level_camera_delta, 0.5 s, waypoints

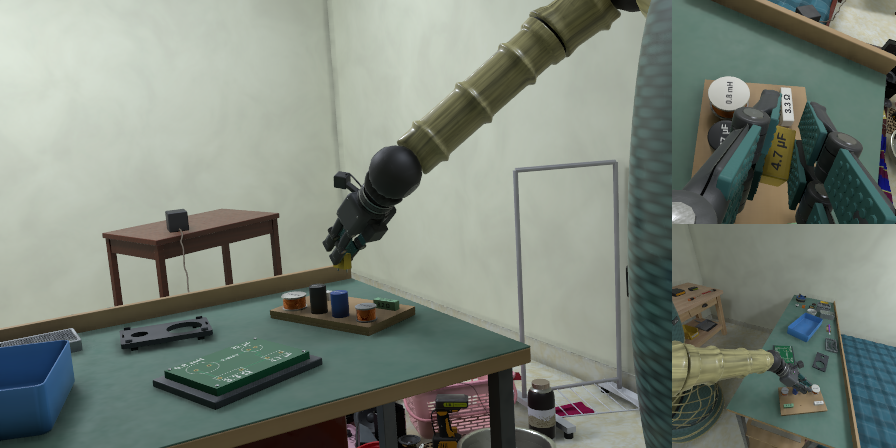R -15 288 1416, -44 64 63, 82 0 57, 17. Camera 421, -1 17 99, 100 8 0

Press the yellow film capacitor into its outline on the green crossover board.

R447490385500566500483
